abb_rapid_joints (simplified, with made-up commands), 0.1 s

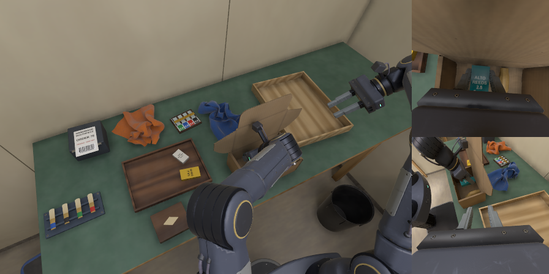R joints 12 31 -45 62 51 107 60, 481 -410 211, 23 73 -64, 95 -30 0, 34. L joints -32 56 22 81 114 -58 83, 513 -140 56, 47 0 -88, 1 -100 0, 41. Torso joints 424. Base. Camera 205 203 778, 51 -26 -82, -43 -90 1
T_ROB_R: MoveAbsJ [12.4,31.2,-44.9,61.5,51.1,106.7,59.9], v10, fine, tool0;
T_ROB_R: g_MoveTo 34.5;
T_ROB_L: MoveAbsJ [-32.2,56.4,21.8,80.8,114.3,-58.3,83.0], v10, fine, tool0;
T_ROB_L: g_MoveTo 41.1;
Set_torso [424.3];
Set_base [0.0,0.0,0.0];

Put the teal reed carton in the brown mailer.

T_ROB_L: MoveAbsJ [-31.9,58.5,20.4,81.9,112.1,-55.5,85.6], v200, fine, tool0;
T_ROB_L: g_MoveTo 38.5;
Set_base [0.1,0.0,0.0];
